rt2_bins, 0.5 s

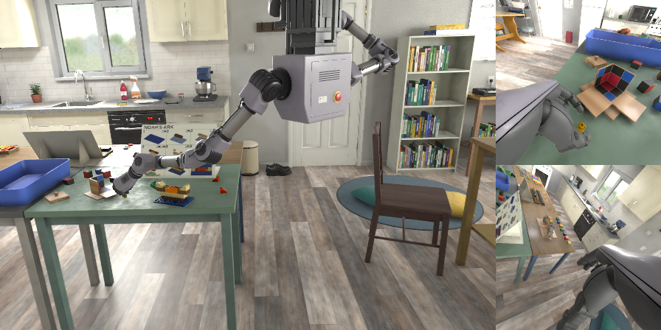R 278 -354 565, 0 0 -100, 100 0 0, 96, tips 15 -12 123, 26 105 124, 5 106 125, -16 106 122, -40 102 103. L 599 624 40, 59 -22 -78, -15 -98 15, 22, tips 15 -20 124, 23 -72 126, 5 -43 74, -11 -40 66, -27 -38 59. Base. Camera -1020 1148 668, 75 -59 -31, -63 -78 -3

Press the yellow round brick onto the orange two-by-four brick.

0 128 128 128 128 128 128 0 128 128 128 128 128 128 128 128 128 128 128 128 128 128 128 128 128 112 128 128 128 229 128 125 128 127 135 128 128 128 128 128 128 128 128 128 128 128 128 128
